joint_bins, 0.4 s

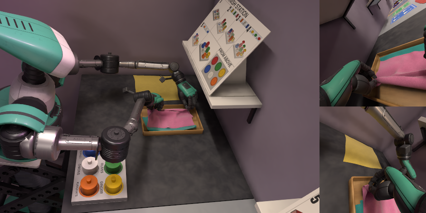R joints 98 6 -95 81 -117 40 -149, 548 208 821, 10 15 -98, 56 81 18, 0, tips 18 47 121, 22 59 126, 4 56 125, -13 54 123, -28 53 110. L joints 86 31 -62 41 109 -59 -62, 738 215 822, 15 -19 -97, -56 79 -25, 0, tips 16 -45 122, 21 -58 126, 3 -57 125, -13 -51 122, -28 -53 109. Torso joints 158. Base. Camera 389 -815 1694, 15 76 -64, 99 -11 10

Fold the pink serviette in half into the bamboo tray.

126 122 127 121 128 127 127 0 128 128 128 128 128 128 128 128 128 128 128 128 128 128 128 129 126 128 120 127 125 123 0 128 128 128 128 128 128 128 128 128 128 128 128 128 128 128 128 128 128 128
